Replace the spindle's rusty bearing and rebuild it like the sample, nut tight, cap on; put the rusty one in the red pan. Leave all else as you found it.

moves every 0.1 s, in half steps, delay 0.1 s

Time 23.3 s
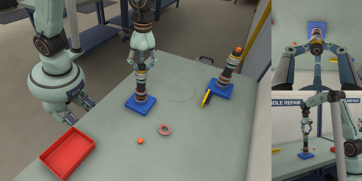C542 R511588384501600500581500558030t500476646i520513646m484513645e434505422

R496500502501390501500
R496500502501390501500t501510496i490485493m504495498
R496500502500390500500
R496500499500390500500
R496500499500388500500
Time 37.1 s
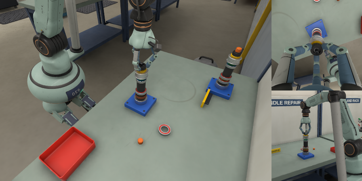C542 R510587385500600500401500486030t500477646i520512646m481510646e434505422

R500498500500380500500
R500498500500382500500
R500498500501382499500
R500498500501380499500i488491494m514494494
R500498500500380500500
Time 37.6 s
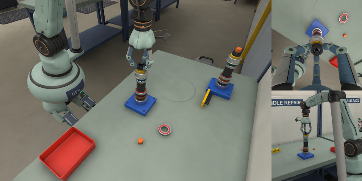C542 R510587385500600500469500405030t500477646i520512646m481510646e434505422

R500498500500380500500
R501498501500382500500
R501498501501380499500
R499498501501380499500
R499500501500380500500
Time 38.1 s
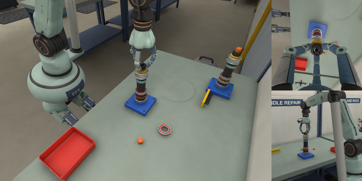C542 R510586384500600500572500431030t500477646i520512646m481511646e434505422

R500500503500380500500
R500498503500380500500
R499498501500382500500
R499500501500380500500
R499498501500380500500
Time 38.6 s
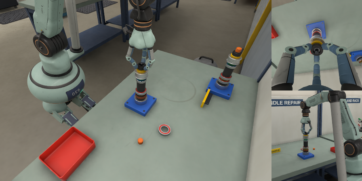C542 R510586384500600500594500535030t500477646i520512646m480511647e434505422

R499498501500380500500
R499500501500380500500
R499500501500382500500
R499498501500382500500
R499498501500380500500
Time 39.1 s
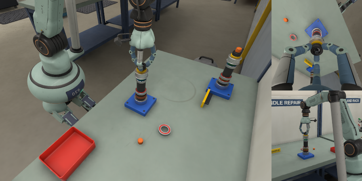C542 R510586385500600500509500600030t500477646i520512646m481511647e434505422

R499500501500380500500
R497500500500380500500
R499498499500408500500
R500498500500454500500
hold
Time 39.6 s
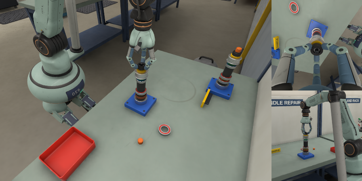C542 R510586385500600500423500564030t500477646i520511646m481511647e434505422

hold
R499500499500508500500t500507497i491493496m511495495
R499500499500522500500t500503499i497498499m504498499
R499498499500552500500t500499500i501501500m499500500
R499500499500584500500t500497500i502502500m497501500
